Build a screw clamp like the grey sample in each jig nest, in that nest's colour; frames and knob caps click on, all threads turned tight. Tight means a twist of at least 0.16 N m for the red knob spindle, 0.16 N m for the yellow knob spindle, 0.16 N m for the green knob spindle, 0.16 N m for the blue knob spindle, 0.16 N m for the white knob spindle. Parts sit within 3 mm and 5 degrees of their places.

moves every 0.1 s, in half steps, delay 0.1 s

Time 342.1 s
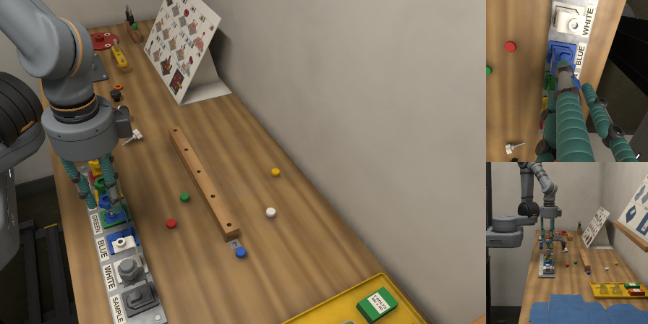C543 R444628357500600500503500400041e400517371

R496502501500380500500
R502500498498380500500e495506497
R504500497498380500500e500502500
R502500498500388500500e500502498
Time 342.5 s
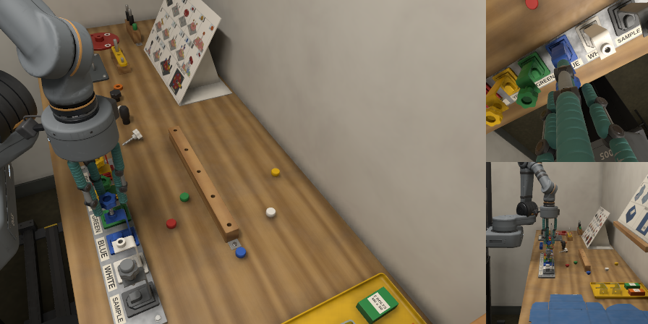C543 R443628357500600500573500432041e400517371

R494500503500402500487e504498499
R500500500500440500500e500502498
R502500500500478502500e504500501
Re496504499
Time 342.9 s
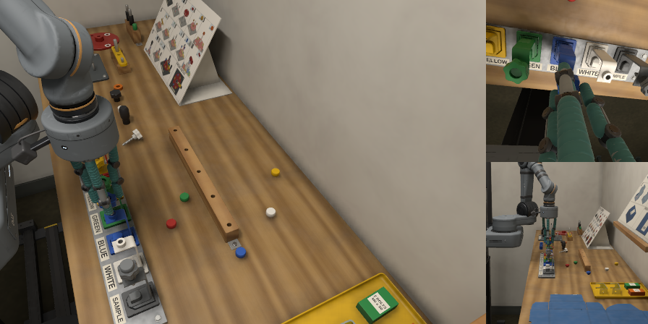C543 R444628357500600500599500483032e400517371

Re489510492
R496502499500502498493
R500502498500508498500
R502500500498542500500
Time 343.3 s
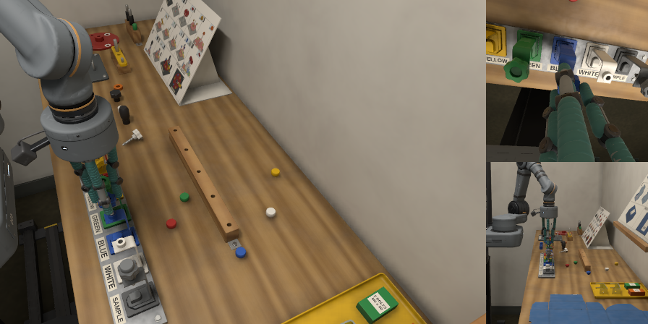C543 R443628357500600501598500483031e399518370

R502502500498582500500
R500502498498606500500
R502502498500614500500
R502502498500618500500
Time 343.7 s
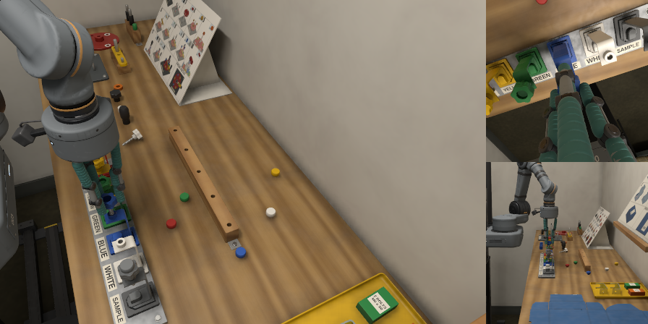C543 R443628357500600500570500429031e399518371

R500502500500620500500
R500502500498620500500
R500502500498620500500
R502502498500620500500
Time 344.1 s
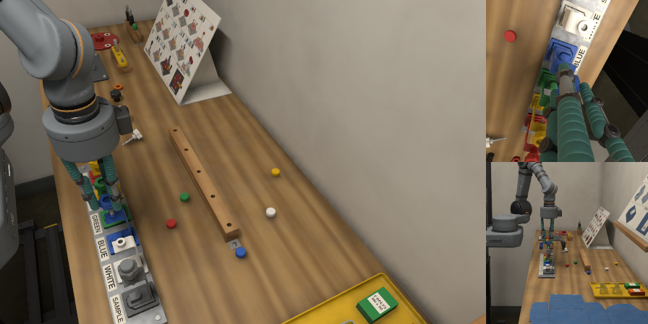C543 R443628357500600500488500401031e399517371

R502502498500620500500
R500502500498620500500
R500502500498620500500
R500502500498620498500
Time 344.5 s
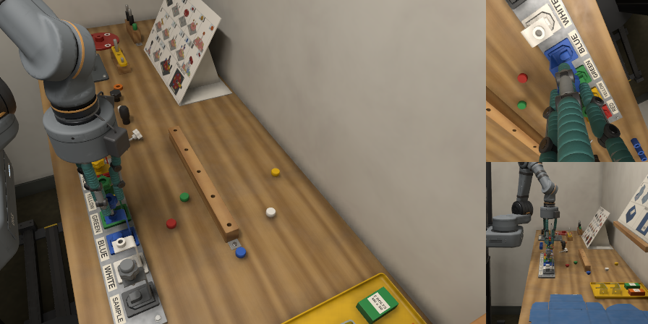C543 R443629357500600500410500457031e400517371

R500502498500620500500
R502502498500620500500
R502502500498618500500
R500502500498620500500
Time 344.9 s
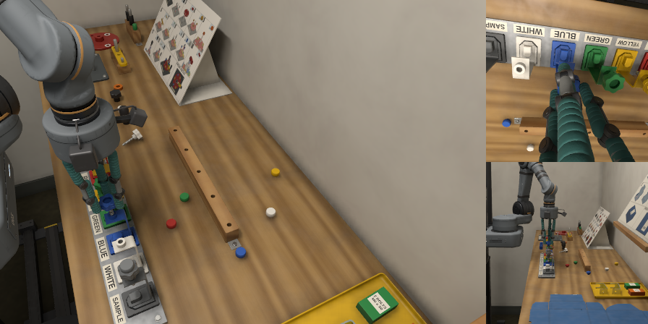C543 R443629357499600500410499543031e401517371

R500502500498620498500
R500502500498620500500
R502502498500618500500
R502502498500612500500
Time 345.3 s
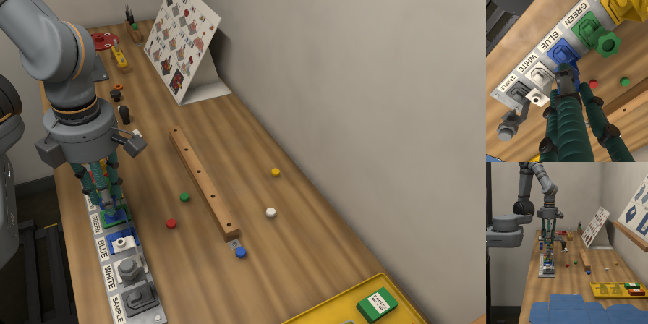C543 R443629357500600500465500594031e401517371

R500502500498600500510
R500500500498564500509
R500500500500526498500
R500500500500506498500
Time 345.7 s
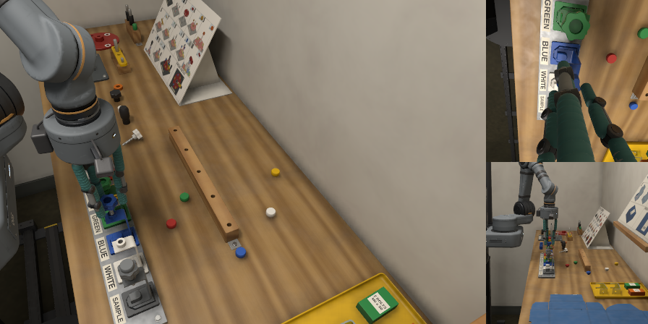C543 R443629357500600500524500597040e401517371

hold
hold
hold
hold
R500500500500458500500
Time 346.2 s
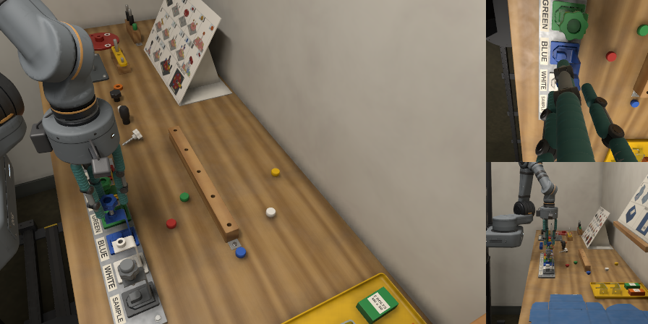C543 R443629357500600500525500597040e400517371

R500500500500414502500
R500500500500392502500
R502500500500384500500
R500500500500380500500
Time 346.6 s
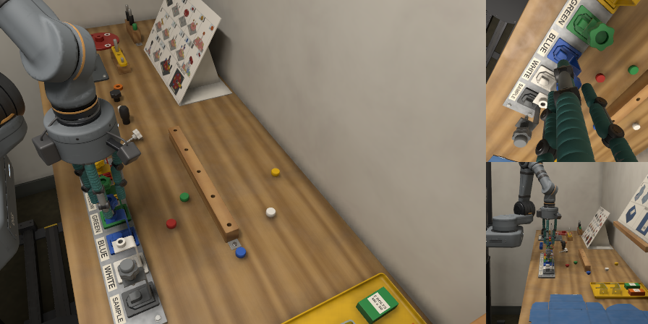C543 R443629357500600500453500588040e401517371

R500500500500380500500
R500500500500380500500
R500500500502380500500e493506497
R500500500502380500500
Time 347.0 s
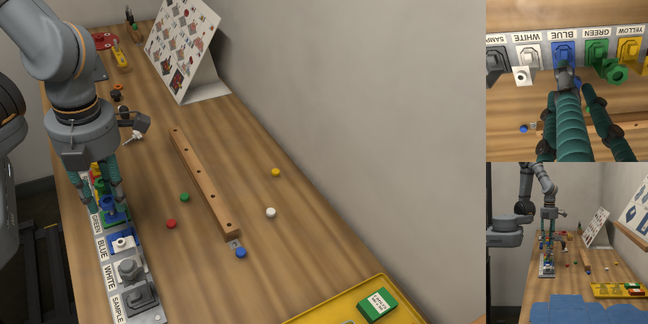C543 R443629357500600500404500529040e401517371

R496500499500380500500
R500500500500380500500
R502500500500380500500
R500500500500380500500
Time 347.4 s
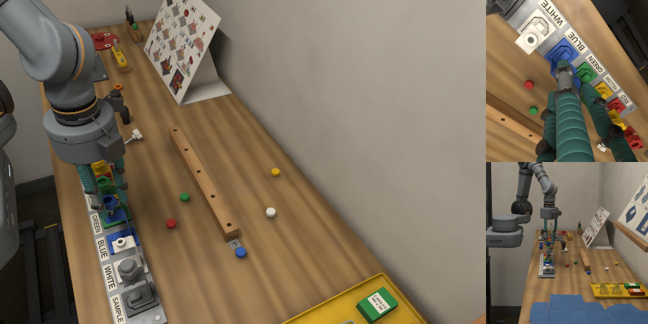C543 R443629357500600500417500444040e400517371

R498500500500380500500
R500500500500380500500
R502500500500380500500
R500500500500380500500
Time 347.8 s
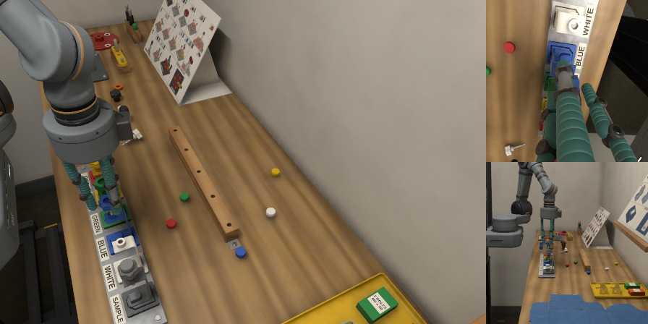C543 R443629357500600500492500400040e400517371

R500500500500380500500
R500500500500380500500
R500500500500380502500
R500500500500388502500e497506494
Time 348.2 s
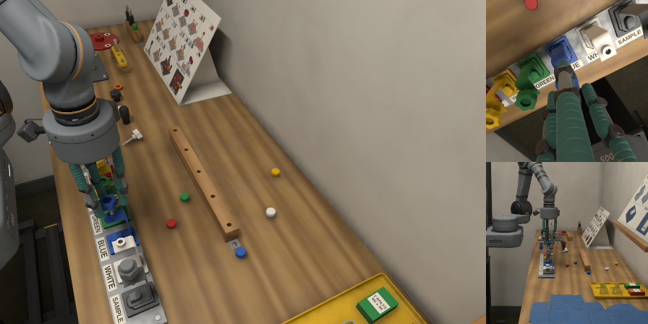C543 R443629357500600500573500431040e400518371

R500500500500400500487
R498500498500440498500
hold
R502500500500498500500
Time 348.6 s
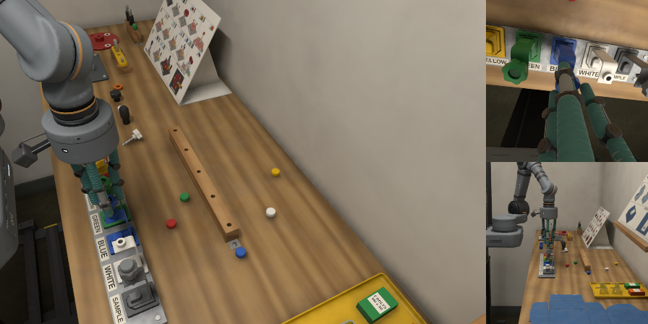C543 R443629357500600500599500483032e399518370

hold
hold
R500500500500506500495
R500500500500542500500
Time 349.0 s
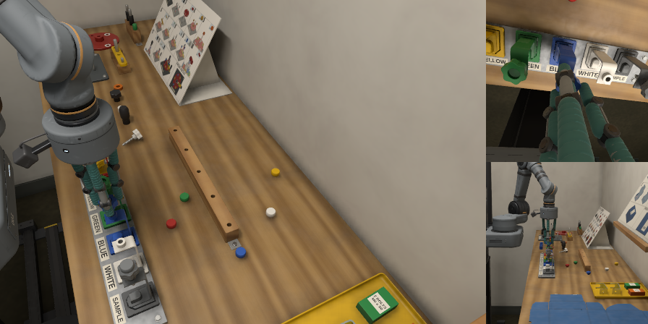C543 R443629357500600500598500482030e399518370

R500502500500582500500
R500502500500606500500
R500502500500614500500
R500502500500618500500
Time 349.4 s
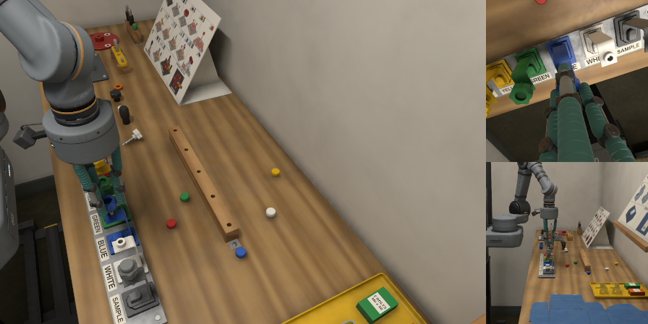C543 R443629357500600500570500429030e399518370

R502502500500620500500
R502502500500620500500
R502502500500620498500
R500502500500618498500
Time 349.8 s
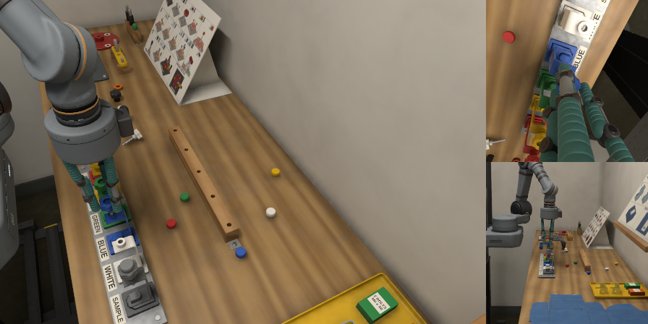C543 R443630357499600500489500401030e400518371

R502502500500620498500
R502502500500620498500
R502502500500620498500
R502502500500620498500
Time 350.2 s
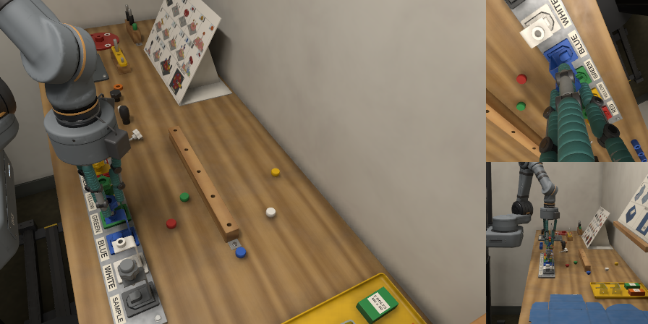C543 R443630357499600500416499446030e401517371

R502502498498620498500
R502502498498620498500
R500502500498620498500
R500502500498620498500
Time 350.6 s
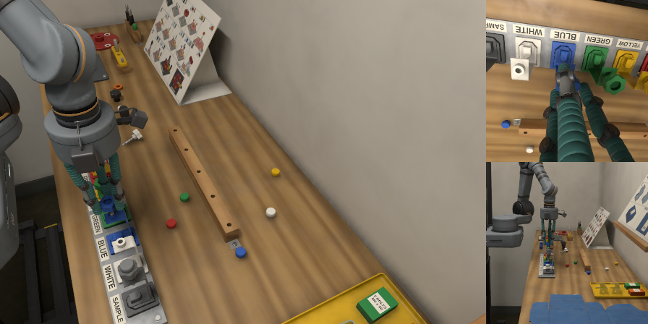C543 R443630357499600500410499543030e401517371

R502500498500620498500
R502500498500618500500e495504497
R502500498498618500500
R498502500498612498500
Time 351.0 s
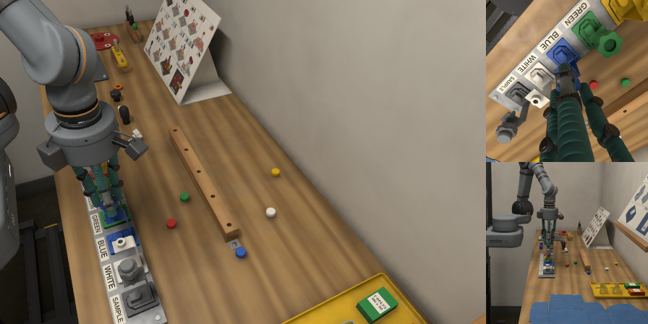C543 R443630357499600501465499594030e401517370

R500502500498600498510
R502500500500562500500
R502500500500526500500
hold
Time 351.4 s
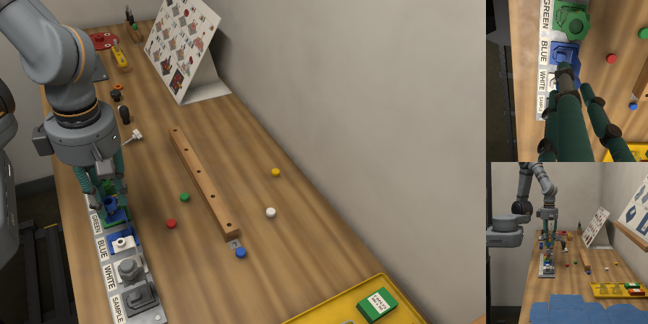C543 R443630357500600500525500597041e401517371

R498500500
hold
hold
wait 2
R500500500500458500500
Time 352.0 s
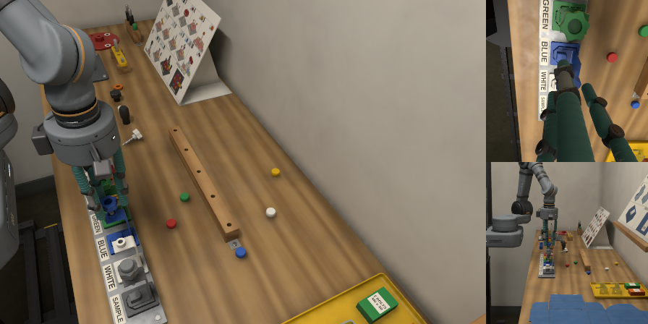C543 R443630357500600500525500597040e401517371

R500500500500414500500
R500500500500392500500
R500500500500384500500
R500500500500380500500
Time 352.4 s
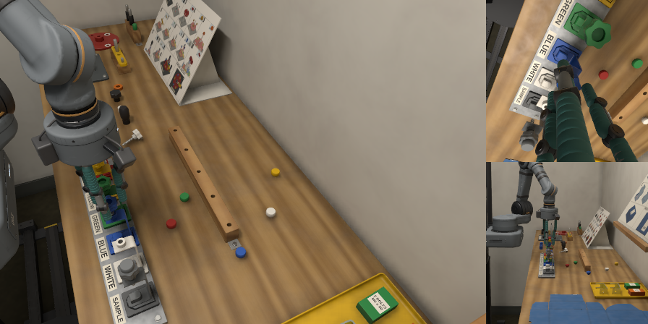C543 R443630357500600500473500596040e401517371

R500500500500380500500
R500500500500380500500
R500500500500380500500
R500500500500382500500e495506497
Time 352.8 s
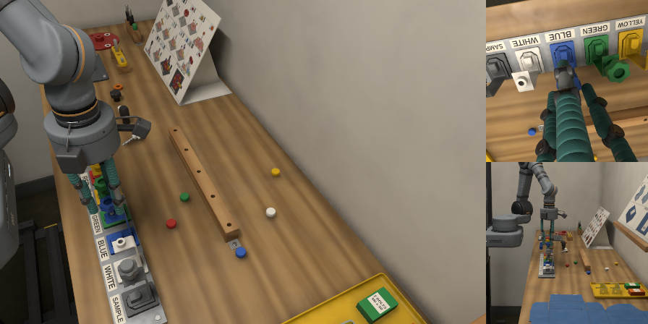C543 R443630357500600500404500529040e401517371

R500500500500380500500
R498500500500378500500
R502500500500380500500
R502500500500380500500
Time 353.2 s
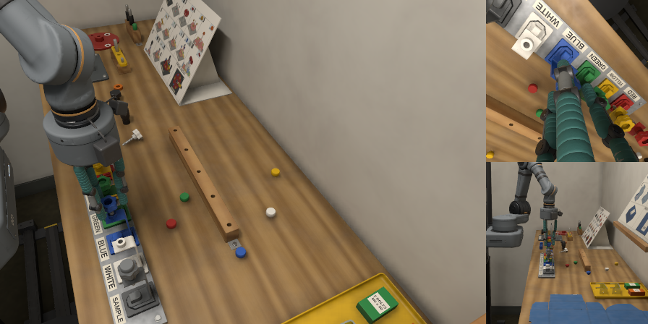C543 R443630357500600500412500453040e400518370

R500500500500380500500
R498500500500380500500
R500500500500380502500
R502500500500380502500
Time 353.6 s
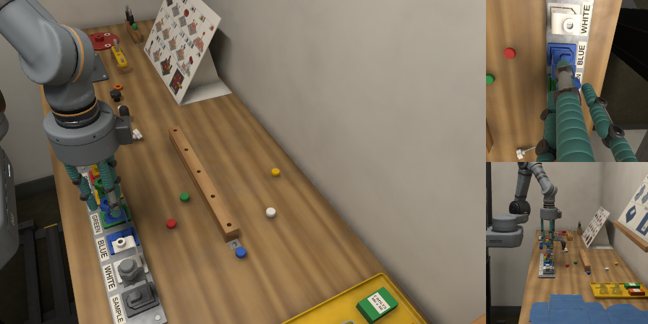C543 R443630357500600500482500402040e400518370

R500500500500380500500e495506495
R498500500500380500500
R498500498500382500500
R502500500500386500500
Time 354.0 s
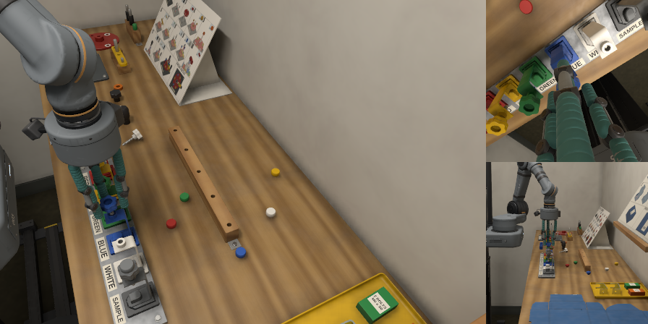C543 R443630357500600500565500424040e399519369

R504500499500400500487
R500500500500440500500
hold
R500500500500498500500
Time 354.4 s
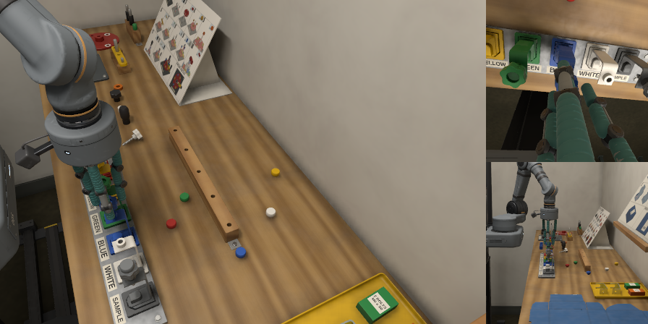C543 R443630357500600500598500483036e399519369

R500500500
hold
R500500500500508500493
R500500500500542500500
